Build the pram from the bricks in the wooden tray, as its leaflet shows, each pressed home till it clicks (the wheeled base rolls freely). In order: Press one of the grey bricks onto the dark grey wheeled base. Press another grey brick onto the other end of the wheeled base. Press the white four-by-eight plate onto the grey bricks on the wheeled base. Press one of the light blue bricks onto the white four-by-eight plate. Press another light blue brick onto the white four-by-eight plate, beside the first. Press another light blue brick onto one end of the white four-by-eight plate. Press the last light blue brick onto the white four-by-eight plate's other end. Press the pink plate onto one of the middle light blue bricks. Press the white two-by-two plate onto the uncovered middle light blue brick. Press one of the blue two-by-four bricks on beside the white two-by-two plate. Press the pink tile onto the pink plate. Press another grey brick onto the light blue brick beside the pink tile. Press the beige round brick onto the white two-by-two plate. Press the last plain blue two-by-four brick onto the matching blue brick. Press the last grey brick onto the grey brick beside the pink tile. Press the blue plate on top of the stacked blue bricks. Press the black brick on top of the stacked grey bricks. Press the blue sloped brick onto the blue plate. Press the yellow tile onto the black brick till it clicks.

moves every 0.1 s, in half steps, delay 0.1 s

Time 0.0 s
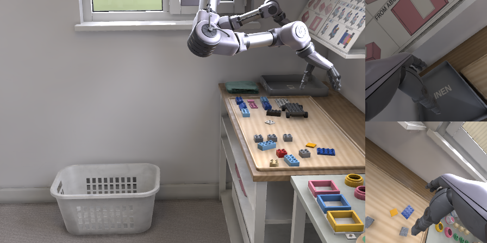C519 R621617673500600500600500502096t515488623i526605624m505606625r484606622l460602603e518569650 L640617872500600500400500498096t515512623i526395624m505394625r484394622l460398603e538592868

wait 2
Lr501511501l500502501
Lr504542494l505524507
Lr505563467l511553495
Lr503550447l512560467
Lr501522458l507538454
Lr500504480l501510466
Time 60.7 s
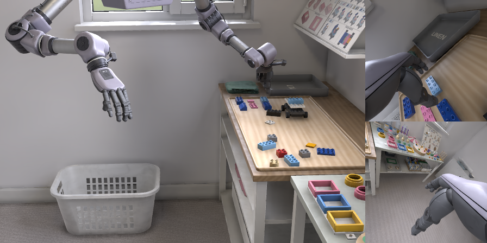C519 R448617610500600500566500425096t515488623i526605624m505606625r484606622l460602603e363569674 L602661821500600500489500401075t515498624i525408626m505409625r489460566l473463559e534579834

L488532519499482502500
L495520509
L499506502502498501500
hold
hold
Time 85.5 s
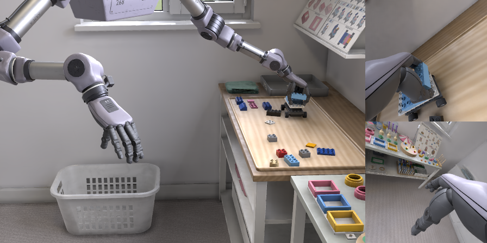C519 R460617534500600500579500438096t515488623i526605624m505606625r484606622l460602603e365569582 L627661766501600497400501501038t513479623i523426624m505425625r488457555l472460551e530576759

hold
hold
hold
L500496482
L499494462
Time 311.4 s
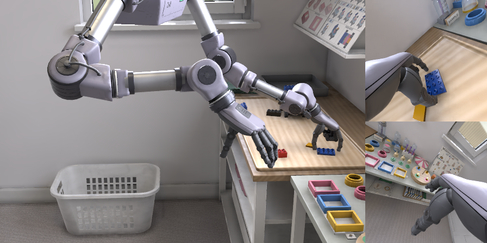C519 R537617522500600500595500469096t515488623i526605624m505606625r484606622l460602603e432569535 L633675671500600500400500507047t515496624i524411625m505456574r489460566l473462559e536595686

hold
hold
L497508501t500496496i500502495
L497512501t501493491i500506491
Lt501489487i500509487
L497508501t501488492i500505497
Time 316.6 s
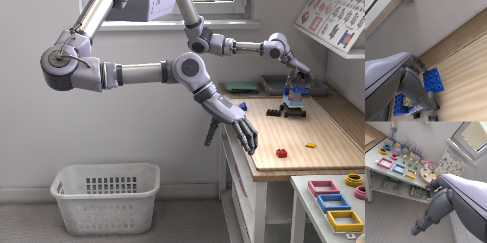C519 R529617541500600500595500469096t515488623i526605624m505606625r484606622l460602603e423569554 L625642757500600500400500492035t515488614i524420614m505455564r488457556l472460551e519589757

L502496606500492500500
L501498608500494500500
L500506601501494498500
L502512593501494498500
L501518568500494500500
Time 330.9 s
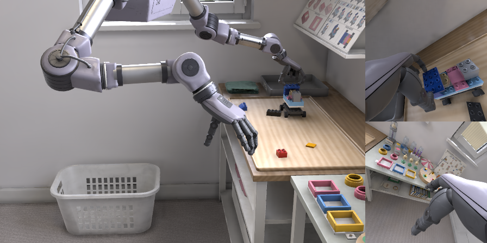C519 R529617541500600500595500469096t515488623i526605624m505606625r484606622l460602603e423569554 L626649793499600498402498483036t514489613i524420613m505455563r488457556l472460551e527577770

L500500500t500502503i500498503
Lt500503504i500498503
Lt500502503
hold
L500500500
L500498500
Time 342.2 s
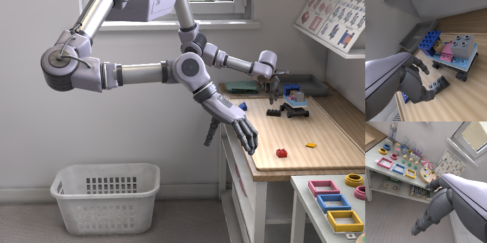C519 R529617541500600500595500469096t515488623i526605624m505606625r484606622l460602603e423569554 L602661776500600499467499406028t515483624i523424625m505457574r489460566l473462560e513594751

L505520498502474501500
L503514499500484500500
hold
hold
hold
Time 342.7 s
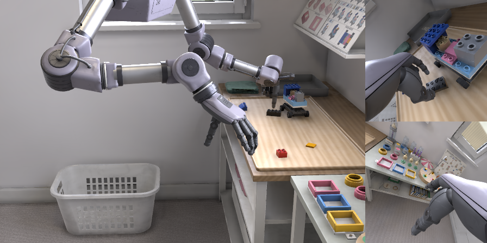C519 R529617541500600500595500469096t515488623i526605624m505606625r484606622l460602603e423569554 L602665777500600499486499401028t515483624i523424625m505457574r489460566l473462560e520594746

hold
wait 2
L500514500
L500530500
L501540498
L502540501
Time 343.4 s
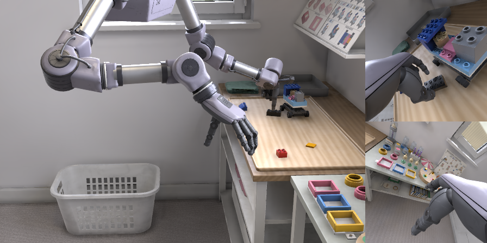C519 R529617541500600500595500469096t515488623i526605624m505606625r484606622l460602603e423569554 L602669777500600499486499401028t515483624i523424625m505457574r489460566l473462560e521594744

L502532501
L501524498
L498514499
L500504500
hold
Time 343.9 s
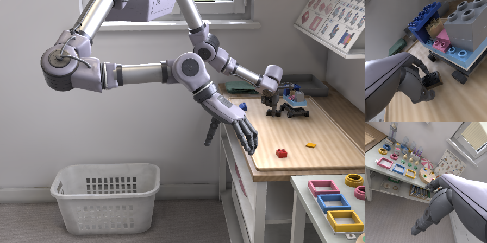C519 R529617541500600500595500469096t515488623i526605624m505606625r484606622l460602603e423569554 L603676777500600500486499401028t515483624i523424625m505457574r489460566l473462560e525594740

hold
Lt500498500i500501500
Lt500495500i500504500
L500500500501500498500
Lt500496500i500504500
Lt500497500i500504500
Lt500497500i500504500
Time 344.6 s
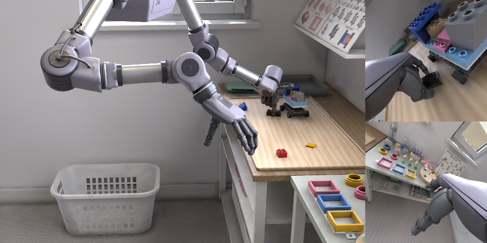C519 R529617541500600500595500469096t515488623i526605624m505606625r484606622l460602603e423569554 L603676777501600500486500401021t515478624i523428625m505457574r489460566l473462560e524594740

Lt500497500i500504500
L499496502t500497500i500504500
L497488501t500496500i500504500
L490474502t500498500i500502500
L479466503t501492498i500508498m500500498r500500498l500500498
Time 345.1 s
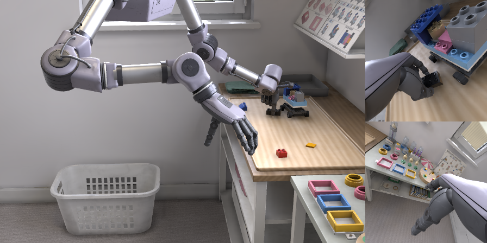C519 R529617541500600500595500469096t515488623i526605624m505606625r484606622l460602603e423569554 L602674777501600500486500401016t515476624i522432626m505457574r489460566l473462560e523594741

L468480502501500503500t501486496i499514495m500500497r500500497
L466502501t502484496i499515495m500500497r500500497l500500497
L479516501t502483496i499516495m500500497r500500497
L493522501m500500497r500500497l500500498
L501520498m500500497r500500497l500500498
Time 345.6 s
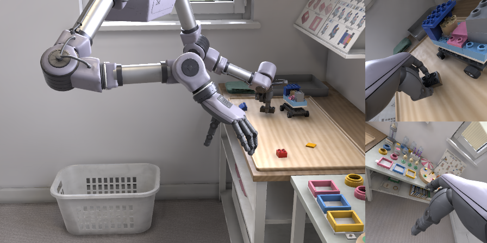C519 R529617541500600500595500469096t515488623i526605624m505606625r484606622l460602603e423569554 L596672777500600500486500401014t514474624i522434625m505457570r489460562l473462556e515595746

L501514498m500500497r500500497l500500498
L499508502
L502506501t504484496m500500497r500499497l500499498
hold
Lm500500497l500499498
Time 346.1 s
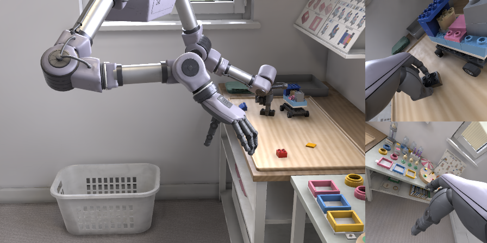C519 R529617541500600500595500469096t515488623i526605624m505606625r484606622l460602603e423569554 L596675777500600500486500401014t514474624i522434625m505457566r488459558l473462553e517596744

Lm500499498r500499499l500499498
hold
Lt503488497i499512496
Lt501496499i500504499l500500501
Lt500501500i500499500m500501501r500501501
hold
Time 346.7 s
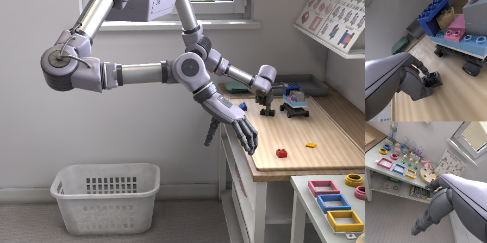C519 R529617541500600500595500469096t515488623i526605624m505606625r484606622l460602603e423569554 L596675777500600500486500401015t514474624i522433625m505456563r488458556l472461551e517596744

Lt500501500i500499500
hold
Lt500503500i500497500
Lt500507500i500493500m500500503r500500502l500501502
Lt501509500i501491500m500500506r500501505l500501504
Lm500500506r500501506l500501505
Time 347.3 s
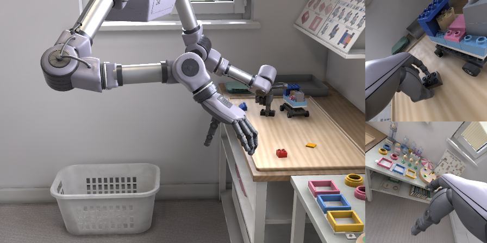C519 R529617541500600500595500469096t515488623i526605624m505606625r484606622l460602603e423569554 L596675777500600500486500401024t514480624i523427625m505457566r488459558l473461553e517596744

Lm500500506r500500506l500501504
Lm500500504r500500504l500501503
L500496500m500500503
L498480499r500500501l500500501
L499462502
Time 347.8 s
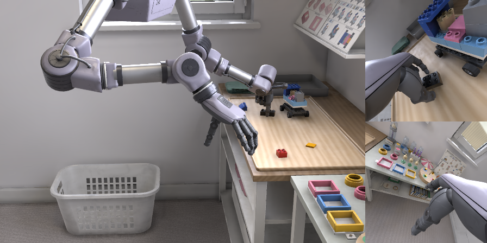C519 R529617541500600500595500469096t515488623i526605624m505606625r484606622l460602603e423569554 L596674777500600500486500401031t515486624i523422625m505457574r489460565l473463559e517596744

L499450502
L500448500
L500468500
L500490500
hold
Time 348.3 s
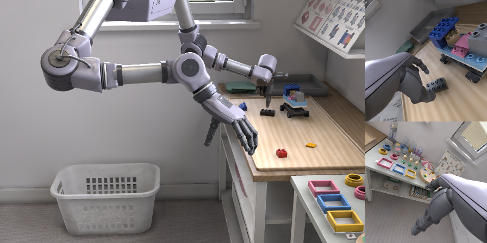C519 R529617541500600500595500469096t515488623i526605624m505606625r484606622l460602603e423569554 L596664777500600500486500401031t515486624i523422625m505457574r489460566l473462559e512595749

hold
hold
Lt500503501i500496501m500500504
Lt500511502i501487502m500495523
Lt500520500i502482501m500473543
Lt500522498i502479498m500448544
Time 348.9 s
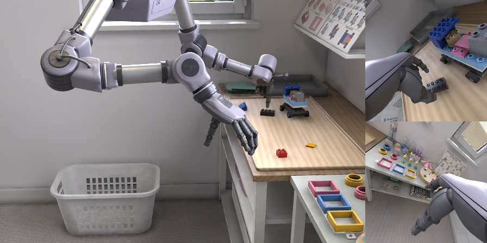C519 R529617541500600500595500469096t515488623i526605624m505606625r484606622l460602603e423569554 L596664777500600500486500401044t515493626i524413627m505456589r489460566l473462559e513595749

Li501485497m500445526
Lt500508498m500466507
Lm500483500
hold
hold
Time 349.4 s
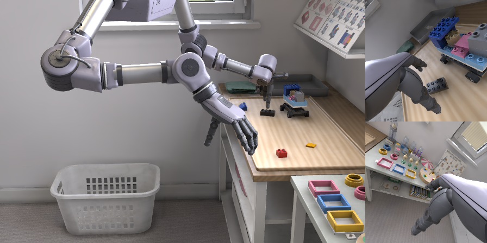C519 R529617541500600500595500469096t515488623i526605624m505606625r484606622l460602603e423569554 L596664777500600500486500401096t515512623i526394624m505396625r489460566l473462559e513595749

hold
L500498500500516500500t500493502i500502501m500502500
L500496500500532500500t500490501i500505501m500505500
L500496500500538500500t500491501i499508501m500509500
L503498499498538499500t500495500i499509500m500510500
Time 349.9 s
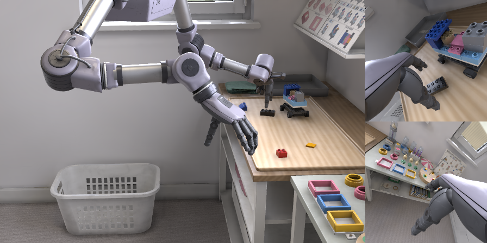C519 R529617541500600500595500469096t515488623i526605624m505606625r484606622l460602603e423569554 L596663777500600501471500404091t515504624i526398625m505397625r489460566l473462559e510594751

L501500498498538499500t500496500i500505500m500505500
L499500502500540500500i500504500m500505500
L500500500500540500500t500495500m500502500
L500500500498538499500t500487501i500506501m500506500r500500498l500500498
L500500500498538499500t500499500i500499500m500501500r500500501l500500501
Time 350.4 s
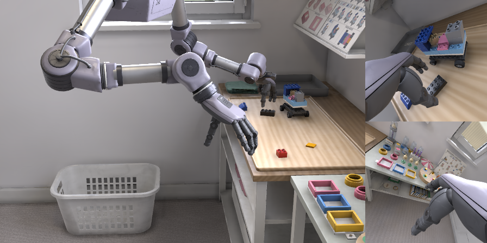C519 R529617541500600500595500469096t515488623i526605624m505606625r484606622l460602603e423569554 L596663777500600500439500421076t515498624i525407626m505407625r489460566l473462559e502592758

L500500500500538500500t500503500i500500499r500500501l500500501
L503500499500538500500i500499499
L502500501500538500500
L500500500498538499500
L500502500498538499500
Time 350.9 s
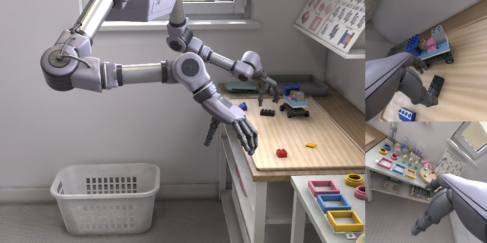C519 R529617541500600500595500469096t515488623i526605624m505606625r484606622l460602603e423569554 L596663777499600501415500448075t515498625i525408625m505408625r489460566l473462560e498589765

L500502500498538499500
L502500501500538500500
L502500501500538500500
L502502501500540500500
L500502500500538500500
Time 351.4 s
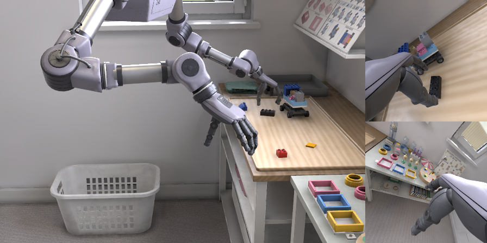C519 R529617541500600500595500469096t515488623i526605624m505606625r484606622l460602603e423569554 L597664777500600500402500482075t515498625i525408625m505408625r489460566l473462560e497584772

L500502500500538500500
L500504500498538499500
L500504500500538500500
L500506500500538500500
L500506500499534502500
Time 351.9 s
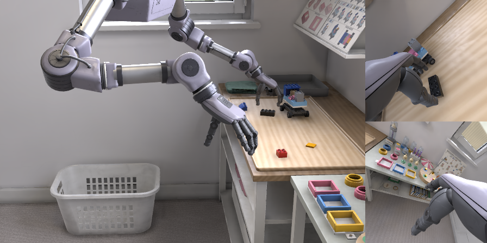C519 R529617541500600500595500469096t515488623i526605624m505606625r484606622l460602603e423569554 L597665777500600501401500517075t515498625i525408625m505408625r489460566l473462560e500580776

L502504501499520502500
L501500498500508500500
L498500499
hold
hold
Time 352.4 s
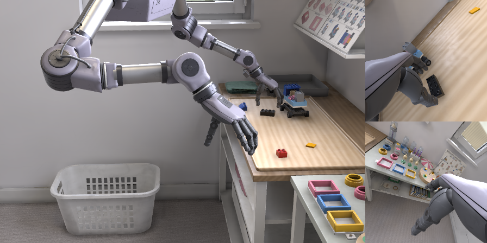C519 R529617541500600500595500469096t515488623i526605624m505606625r484606622l460602603e423569554 L597666777500600500405500530075t515498625i525408625m505408625r489460566l473462560e503578778

hold
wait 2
L500512500500502500500
L501526498500504500500
L499534497
L501536498500502500500
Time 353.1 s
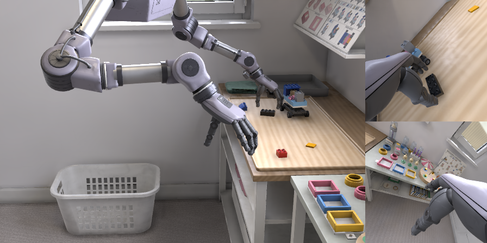C519 R529617541500600500595500469096t515488623i526605624m505606625r484606622l460602603e423569554 L597668777500600500405500531075t515498625i525408625m505408625r489460566l473462560e504580776

L500530500
L500522500
L499512502
L500504500
hold
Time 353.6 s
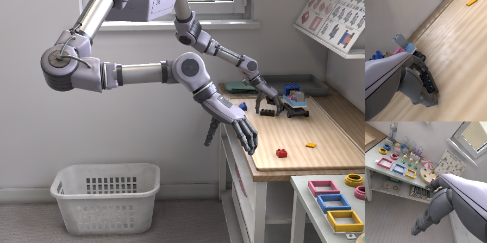C519 R529617541500600500595500469096t515488623i526605624m505606625r484606622l460602603e423569554 L597675777500600500405500532075t515498625i525408625m505408625r489460566l473462560e508583771

hold
Lt500498500i500505500m500504500
Lt500496500i499506500m500505500
Li499506500m500505500
Lt500496500i499506500m500505500
Lt500497500i499506500m500505500
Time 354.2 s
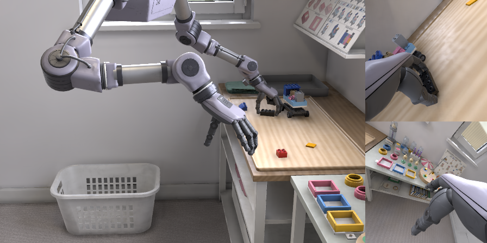C519 R529617541500600500595500469096t515488623i526605624m505606625r484606622l460602603e423569554 L597675777500600500405500532066t515495625i524414625m505413625r489460566l473462560e508583771

Lt500497500i499505500m500505500
Lt500501500i500501500m500505500
Lm500505500
Lt500493500i500504500m500503499
Lt501474498i499512499m500509498r500500497l500500498
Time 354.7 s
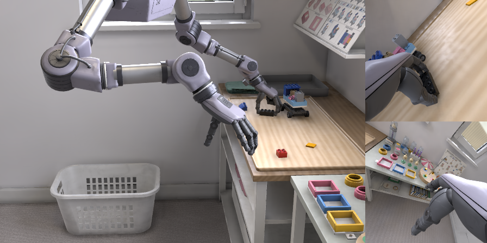C519 R529617541500600500595500469096t515488623i526605624m505606625r484606622l460602603e423569554 L597675777500600500405500532062t515495625i524418625m505419625r489460566l473462560e508583771

Lt503458492i499519497m500516495
Lt504456490i498521497m500519495r500500497l500500497
L502488501t504456489i498523496m500522494r500500497
L502468501r500500497l500500498
L505446498500498500500i498524495r500500497l500500498
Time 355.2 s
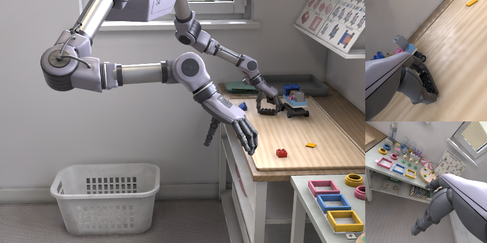C519 R529617541500600500595500469096t515488623i526605624m505606625r484606622l460602603e423569554 L597673777500600500405500532057t514491625i524419625m505419625r489460562l473462556e507583772

L511426496500494500500r500500497l500500498
L523416494499490502500
L534414490499486502500r500499497l500499498
L547418486498480499500
L558426482498476499500
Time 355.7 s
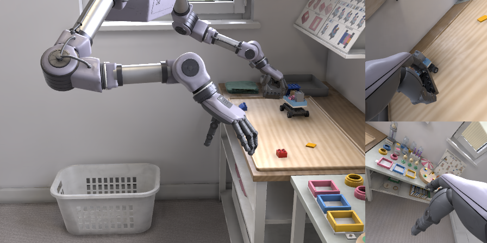C519 R529617541500600500595500469096t515488623i526605624m505606625r484606622l460602603e423569554 L603653775500600500403500523057t514491625i524419625m505419625r488459557l473462554e504574782

L570438477500472500500t505456488r500499499l500499498
L577452476500468500500
L577472476500468500500
L576492478501468498500
L560510479503474499500
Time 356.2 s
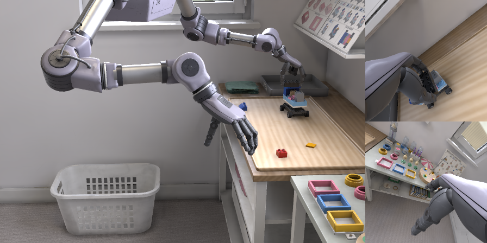C519 R529617541500600500595500469096t515488623i526605624m505606625r484606622l460602603e423569554 L622640769500600499400500496057t514491625i524419625m505419625r488458556l472461551e515579774

L537524485502484501500
L517524493
hold
hold
hold
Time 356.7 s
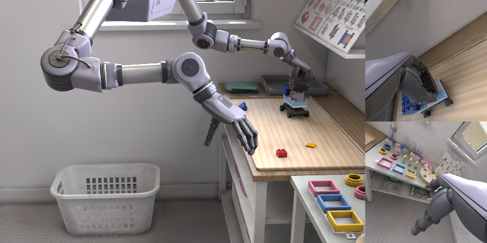C519 R529617541500600500595500469096t515488623i526605624m505606625r484606622l460602603e423569554 L629643767500600500401500486057t514491625i524419625m505419625r488458556l472461551e524585761

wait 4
L499504502499498497500
L498510504497496496500
L498512504
L499510502498498499500t506456488r500499500l500499499
L503506499
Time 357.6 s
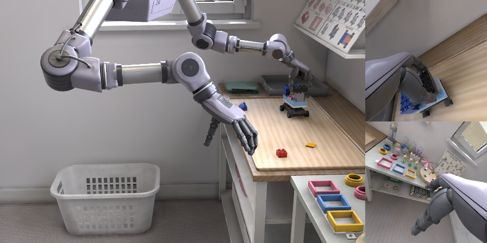C519 R529617541500600500595500469096t515488623i526605624m505606625r484606622l460602603e423569554 L629645767501600499401501484057t514491625i524419625m505419625r488458556l472461551e524586760

L500506500
L496512498
L493518496
L488524496499500502500
L487528495
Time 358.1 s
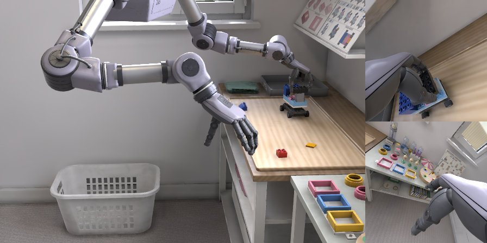C519 R529617541500600500595500469096t515488623i526605624m505606625r484606622l460602603e423569554 L629646767502600499401502484057t515491624i524419625m505419625r488457556l472460550e523586760

L486526497
L487524498t503456489i498523496
L493512501
L499502502
L500500500500500500500
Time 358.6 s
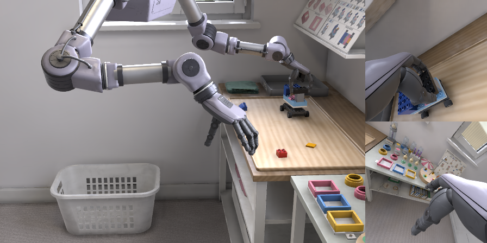C519 R529617541500600500595500469096t515488623i526605624m505606625r484606622l460602603e423569554 L629647767502600499401502484057t515491624i524419625m505419625r488457556l472460550e524586760

hold
hold
hold
Lt503466494i499518497m500517496
Lt501488499i500506499m500506499
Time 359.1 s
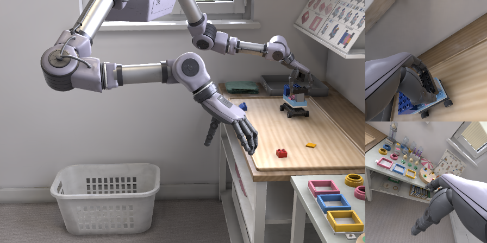C519 R529617541500600500595500469096t515488623i526605624m505606625r484606622l460602603e423569554 L629647767502600499401502484057t515491624i524419625m505419625r488457556l472460550e524586760

Lt500501500i500499500m500500501
Lm500499500
Li500499500
Lt500499500m500499499
Lt500502500i500497500m500497500
Lt500506499i501493500m500493500r500501503l500501503
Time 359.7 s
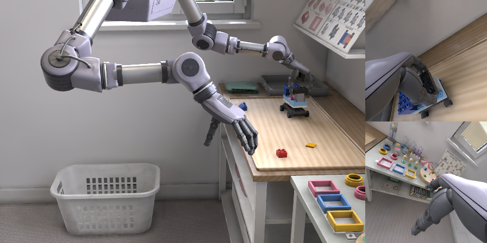C519 R529617541500600500595500469096t515488623i526605624m505606625r484606622l460602603e423569554 L629647767502600499401502484062t515494624i524417625m505416625r488457556l472460550e524586760

Lt500507500i501490500m500491500r500501505l501502505
Lm500492500r500501505l501503506
Lt500501500i500497500m500496500r500501505l500501505
Lm500499500r500501505l500500504
Lt500498500i500501500m500501500r500501504
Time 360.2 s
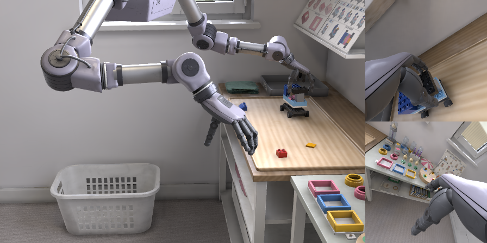C519 R529617541500600500595500469096t515488623i526605624m505606625r484606622l460602603e423569554 L629647767502600499401501484078t515500624i525407625m505407625r489459563l473462557e524586760

hold
hold
L500498500
L500494500
L500474500
L496456503500496500500
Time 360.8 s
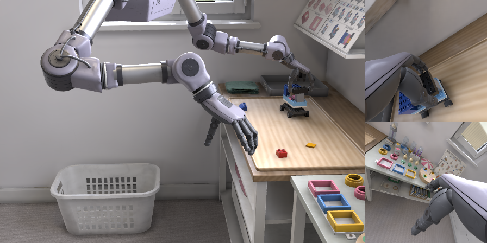C519 R529617541500600500595500469096t515488623i526605624m505606625r484606622l460602603e423569554 L629646767502600498401501484076t515499624i525408625m505407625r489460566l473462559e524586760

L479456514500484500500
L459466524500472500500
L447482529501464503500
L446494531499462502500
L447502529500462500500
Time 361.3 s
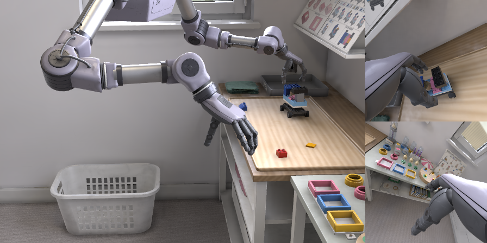C519 R529617541500600500595500469096t515488623i526605624m505606625r484606622l460602603e423569554 L621637772502600499407501463076t515499624i525408625m505407625r489460566l473462559e516583769

L446508531502462501500
L447510529499464502500
L447512529499462502500
L446514531499462502500
L447516529500462500500
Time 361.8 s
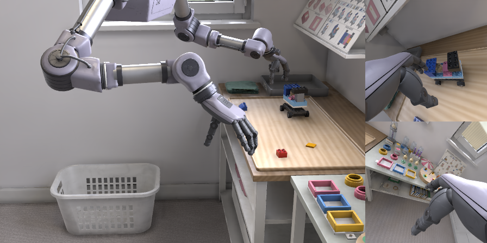C519 R529617541500600500595500469096t515488623i526605624m505606625r484606622l460602603e423569554 L606639780502600500426501433076t515499624i525408625m505407625r489460566l473462559e506580775

L448518532502462501500
L447520529501462503500
L447524529499462502500
L447524529499464502500
L447528529499464502500
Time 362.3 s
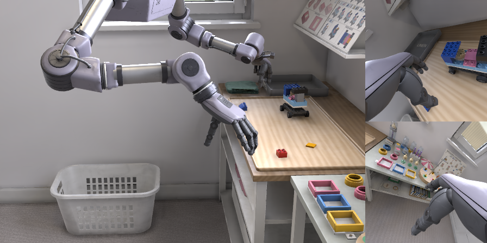C519 R529617541500600500595500469096t515488623i526605624m505606625r484606622l460602603e423569554 L592644789501600500454500411076t515499624i525408625m505407625r489460566l473462559e500579778

L446532531502462501500
L446538531502462501500
L447542529499462502500
L450552528499464502500
L456560525500468500500
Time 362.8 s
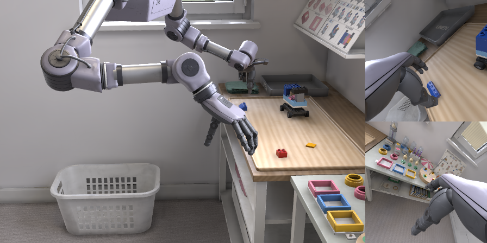C519 R529617541500600500595500469096t515488623i526605624m505606625r484606622l460602603e423569554 L577654797500600500488500401076t515499624i525408625m505407625r489460566l473462559e496580777

L470558516500480500500
L485544508500490500500
L495526502
hold
hold
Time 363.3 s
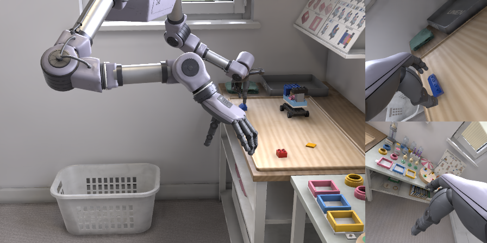C519 R529617541500600500595500469096t515488623i526605624m505606625r484606622l460602603e423569554 L572666800500600499501499400076t515499624i525408625m505407625r489460566l473462559e496585771

hold
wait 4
L502512505
L504524506
L503534504
L502538501
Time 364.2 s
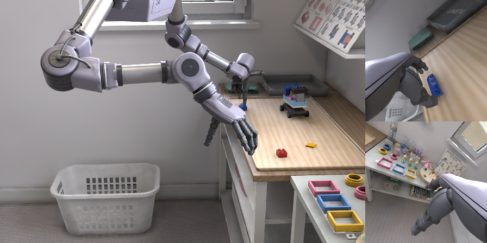C519 R529617541500600500595500469096t515488623i526605624m505606625r484606622l460602603e423569554 L572668801500600500501500400076t515499624i525408625m505407625r489460566l473462559e497586769

L500532500502500501500
L501522498
L501512498
hold
hold
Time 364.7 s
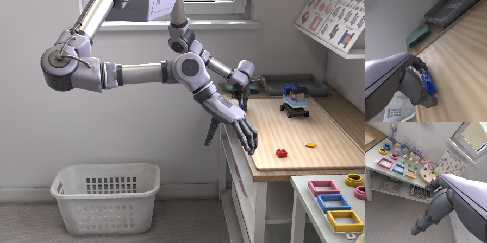C519 R529617541500600500595500469096t515488623i526605624m505606625r484606622l460602603e423569554 L572675801500600500501500400076t515499624i525408625m505407625r489460566l473462559e500590763

Lt500497500i500502500m500502500
Lt500494500i499506500m500505500
Lt500494500m500505500
Lt500494500i499506500m500505500
Lt500494500i499505500m500505500
Lt500495500i499505500m500505500
